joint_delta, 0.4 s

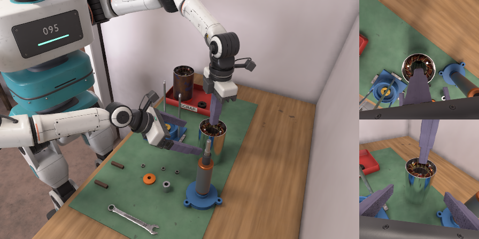R joints 78 15 -96 84 -122 27 26, 570 154 140, 42 71 -57, 86 -51 0, 125. L joints 109 20 -126 54 -58 79 84, 611 227 186, 0 0 -100, 86 -51 0, 0. Torso joints 386. Base. Camera 925 -343 737, -47 59 -65, 77 64 2

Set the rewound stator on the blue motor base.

R487454494434515482476500 L479503497509490474501500 B500500500
